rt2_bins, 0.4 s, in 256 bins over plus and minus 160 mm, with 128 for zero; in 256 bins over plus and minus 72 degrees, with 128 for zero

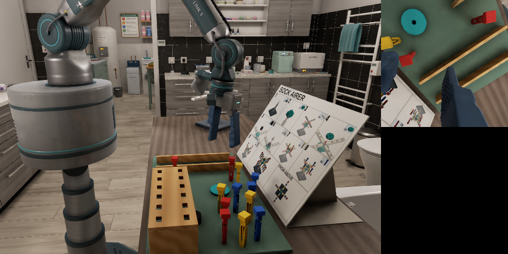R 387 -423 137, -9 10 -99, -32 94 12, 65. Base. Camera -20 -1060 413, 43 85 -31, 89 -46 -1

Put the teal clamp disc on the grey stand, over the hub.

0 102 83 85 128 123 111 71 128 128 128
